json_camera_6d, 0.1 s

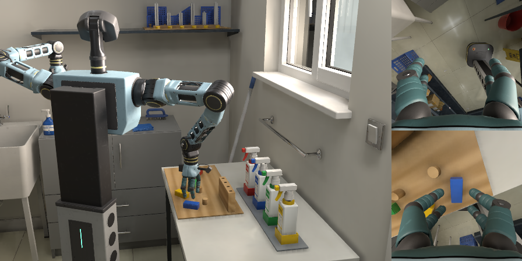R -19 264 1802, 1 96 28, -30 27 -92, 44, tips 19 -30 131, 19 30 131, -19 30 131, -19 -30 131. L -686 -194 2111, 0 96 28, 95 8 -30, 112, tips 19 66 131, 19 -66 131, -19 -66 131, -19 66 131. Base. Camera 840, 0 -96 -28
{"right": {"position": [-0.019, 0.264, 1.802], "rotation": [0.955, 0.077, -0.286, -0.296, 0.267, -0.917], "gripper": 0.044, "thumb": [0.019, -0.030, 0.131], "index": [0.019, 0.030, 0.131], "middle": [-0.019, 0.030, 0.131], "ring": [-0.019, -0.030, 0.131]}, "left": {"position": [-0.686, -0.194, 2.111], "rotation": [0.310, -0.267, 0.913, 0.951, 0.082, -0.299], "gripper": 0.112, "thumb": [0.019, 0.066, 0.131], "index": [0.019, -0.066, 0.131], "middle": [-0.019, -0.066, 0.131], "ring": [-0.019, 0.066, 0.131]}, "base": [0.000, 0.000, 0.000]}

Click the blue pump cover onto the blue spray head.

{"right": {"position": [-0.018, 0.285, 1.807], "rotation": [0.954, 0.078, -0.288, -0.298, 0.267, -0.916], "gripper": 0.044, "thumb": [0.019, -0.030, 0.131], "index": [0.019, 0.030, 0.131], "middle": [-0.019, 0.030, 0.132], "ring": [-0.019, -0.030, 0.132]}, "left": {"position": [-0.686, -0.194, 2.111], "rotation": [0.310, -0.268, 0.912, 0.951, 0.082, -0.299], "gripper": 0.112, "thumb": [0.019, 0.066, 0.131], "index": [0.019, -0.066, 0.131], "middle": [-0.019, -0.066, 0.131], "ring": [-0.019, 0.066, 0.131]}, "base": [0.000, 0.000, 0.000]}
